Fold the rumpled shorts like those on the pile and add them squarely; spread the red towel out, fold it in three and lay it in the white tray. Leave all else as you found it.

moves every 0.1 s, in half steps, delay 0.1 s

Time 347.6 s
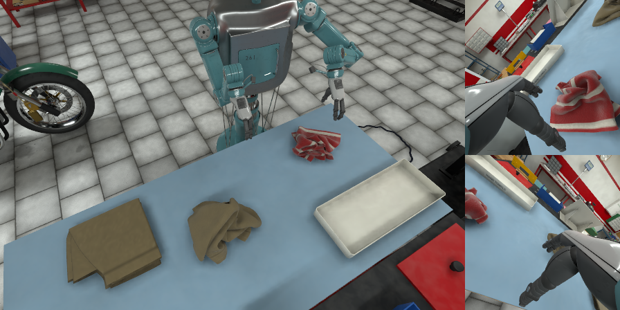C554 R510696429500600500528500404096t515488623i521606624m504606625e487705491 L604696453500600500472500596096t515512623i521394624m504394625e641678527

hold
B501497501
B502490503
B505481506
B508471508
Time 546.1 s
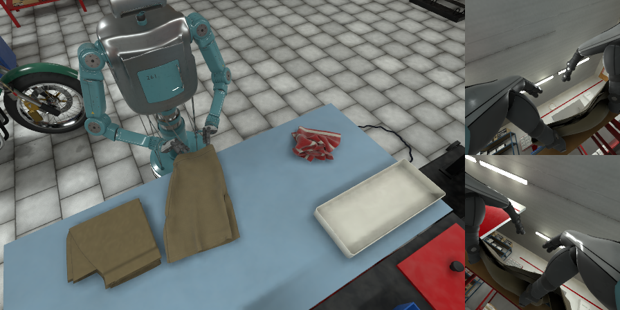C554 R445727416575524438518403485096t515488623i521605624m504606625e337715456 L467726427503524403499597524096t515513623i521395624m504394626e482718546

R502488498507500510500 L500488496512502501500
R502490500505500508500 L500490498508500501500
L500496498506500500500
hold
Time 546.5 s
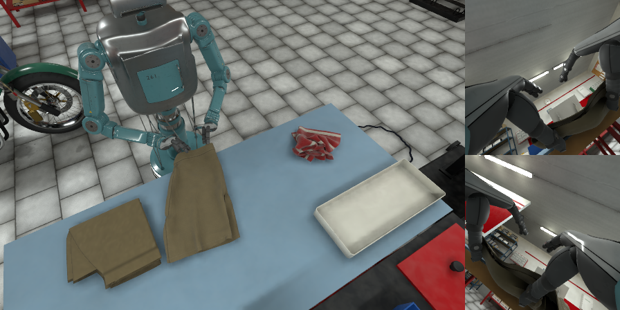C554 R445725416573531439524405480096t515488623i521605624m504606625e334715458 L467724426502530405499595530096t515513623i521395624m504394626e481718548

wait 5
Rt500501500
hold
hold
Rt500501500
hold
Rt500502500
hold
Rt500503500
hold
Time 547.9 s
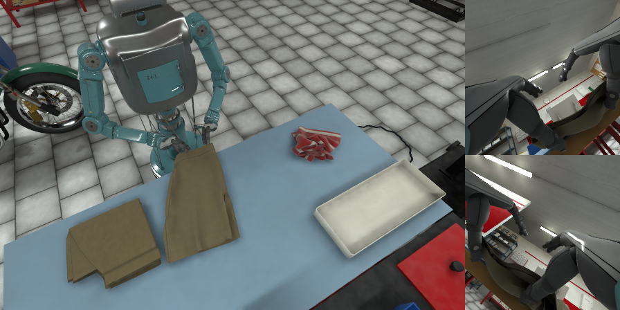C554 R445725416573531439524405480096t516492623i521605624m504606625e334715458 L467724426502531405499595531096t515513623i521395624m504394626e481718548

Rt500502500
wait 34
R502496494502500500500 L502496492
R507490490 L503492486502498500500e503500490
R509488489502498502500 L505490484e501500490
R509488489 L503490486502500498500
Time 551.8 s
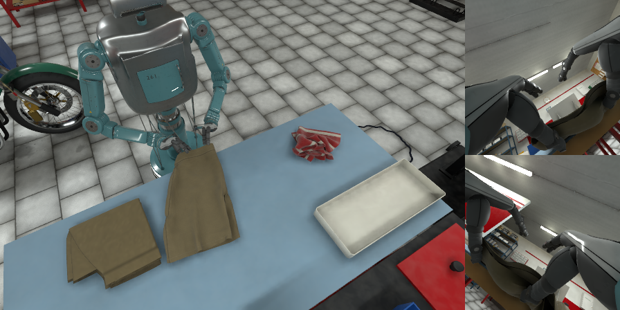C554 R446723414573532440525405479096t516492623i521605624m504606625e335715458 L467723424503532405499595532096t515513623i521395624m504394626e481718546

R509490489502500502500 L505490486502500498500
R509490489502500502500 L503490486504500500500
R504494492502500502500 L503494490
hold
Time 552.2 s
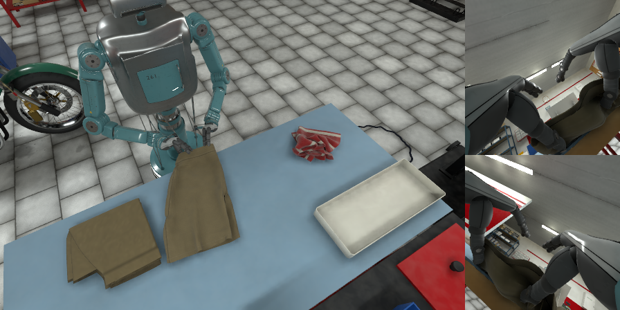C554 R448722412573534441526406478096t516492623i521605624m504606625e336715457 L468721422503534406499594534096t515513623i521395624m504394626e481718545

hold
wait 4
R500502498
hold
hold
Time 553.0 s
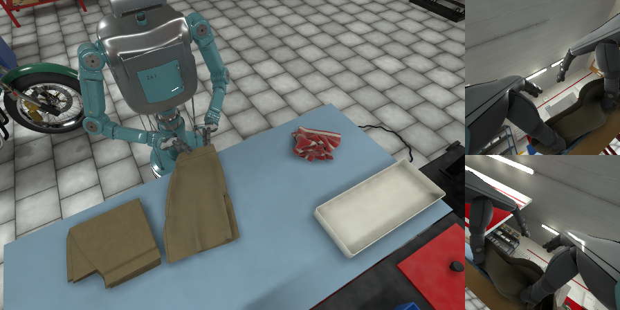C554 R447722412573534441526406478096t516492623i521605624m504606625e336715457 L468721422503534406499594534096t515513623i521395624m504394626e480718545

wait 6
Rt500503502i500499500 Lt500497501
R500502500t499512503i500495501m500495500 L500502502t500489502i500505501m500504500
R500504502t499510502i500495501 L500504502
R498504502500500502500t499506500i500493501 L500506502i500505501m500504500
R498504502t500501499i500494500m500495500 L500506502t500495500i500505500m500505500
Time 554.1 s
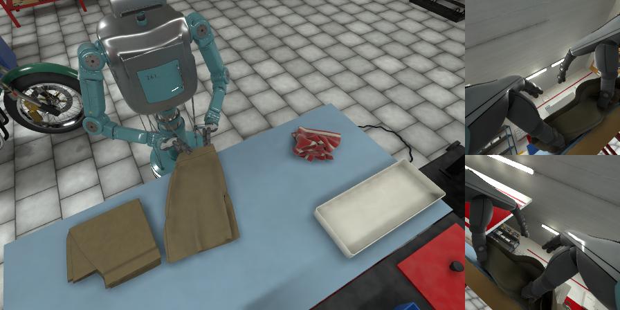C554 R447722412573534441526406478087t515500625i521601625m504602625e336715457 L468722422503534406499594534092t515505624i521399625m504397625e480718545

R498504502t500501499m500495500 L500506502502500500500t500496500i500505500
R498506502502500500500t500504500i500496500m500495500 L500506502t500496500m500505500
R498506502t500506500i500495500m500495500 L500504502t500495500i500504500m500505500
R498506502t500506500i500495500m500495500 L500504502t500495500i500504500m500505500
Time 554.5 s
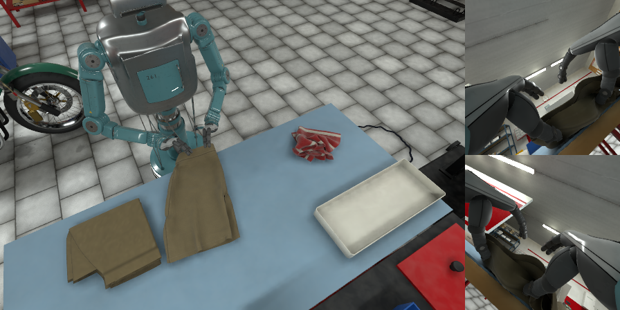C554 R447723412573535441527406477078t515502624i521594625m504596625e335715458 L468723422503535406499594535080t515499624i521405626m504403625e481718545

R500506502500500502500t500505500i500496500m500495500 L500504502502500500500t500495500i500504500m500505500
R500504500t499505500i500495500m500495500 L500506502t500495500i500504500m500505500
R498504500t499505500i500495500m500495500 L500504502t500496500i500504500m500505500
R498504502i500495500m500495500 L500504502t500496500i500504500m500505500
